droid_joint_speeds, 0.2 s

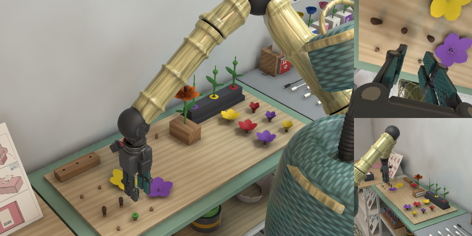R joints 132 0 55 109 -51 -51 86, 552 195 96, 0 0 -100, -7 -100 0, 34. Torso joints 547. Base. Camera -335 905 1126, 59 -58 -57, -70 -72 0

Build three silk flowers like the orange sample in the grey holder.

[-0.07, -0.26, -0.01, -0.11, 0.01, 0.12, 0.11, 0.70, -0.001, 0.000, 0.000, 0.00]
